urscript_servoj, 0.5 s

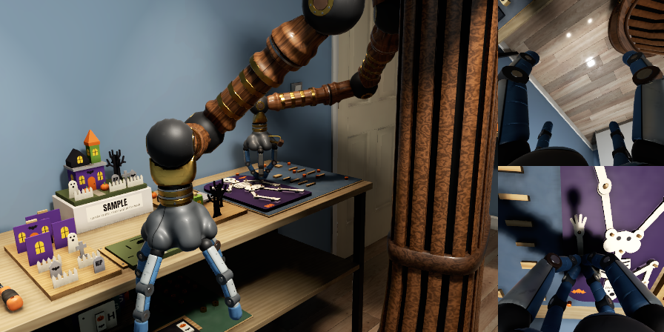R joints 65 58 -102 100 57 -85 8, 619 -328 56, 0 0 -100, 84 54 0, 7, tips 0 -13 179, 14 0 179, 0 14 179, -14 0 179. L joints -2 51 105 127 -50 -102 -35, 217 618 127, 0 0 -100, 0 -100 0, 195, tips 0 110 179, 110 0 179, 0 -110 179, -110 0 179. Torso joints 480. Base. Camera -286 1164 559, 52 -81 -26, -85 -53 -4
servoj([1.1293, 1.0209, -1.7771, 1.7439, 0.9868, -1.4830, 0.1319]) # right
rq_move(246) # right
set_thumb([0.000, -0.013, 0.179]) # right
set_index([0.014, 0.000, 0.179]) # right
set_middle([0.000, 0.014, 0.179]) # right
set_ring([-0.014, 0.000, 0.179]) # right
servoj([-0.0424, 0.8971, 1.8381, 2.2114, -0.8793, -1.7809, -0.6173]) # left
rq_move(0) # left
set_thumb([0.000, 0.110, 0.179]) # left
set_index([0.110, 0.000, 0.179]) # left
set_middle([0.000, -0.110, 0.179]) # left
set_ring([-0.110, 0.000, 0.179]) # left
set_torso([0.480])
set_base([0.000, 0.000, 0.0000])

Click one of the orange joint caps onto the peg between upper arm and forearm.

servoj([1.1255, 1.0060, -1.7869, 1.7150, 0.9738, -1.4638, 0.1180]) # right
rq_move(255) # right
set_thumb([0.000, -0.006, 0.176]) # right
set_index([0.004, 0.000, 0.175]) # right
set_middle([0.000, 0.003, 0.174]) # right
set_ring([-0.004, 0.000, 0.175]) # right
servoj([-0.0457, 0.8982, 1.8377, 2.2114, -0.8813, -1.7794, -0.6142]) # left
set_base([0.000, 0.000, 0.0001])
